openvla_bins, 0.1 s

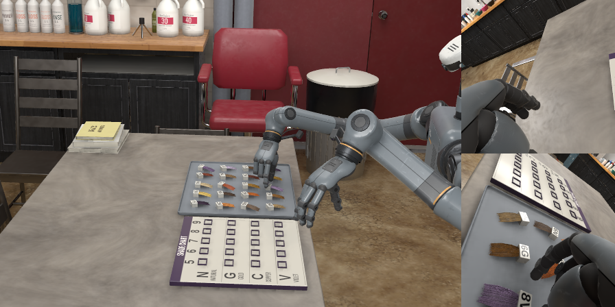R 127 93 2193, -4 95 31, -44 26 -86, 29, tips 17 15 124, 26 77 125, 6 44 75, -13 40 67. L 208 136 1482, -2 94 34, 82 -18 54, 96, tips 17 13 122, 29 -106 123, 6 -107 125, -18 -107 121. Base. Camera 1633, 2 -94 -34

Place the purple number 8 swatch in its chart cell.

129 128 128 128 128 128 78 128 128 128 128 128 128 128 128 128 128 128 128 128 128 128 128 128 128 255 128 128 128 128 128 128 128 128 128 128 128 128 128 128 128
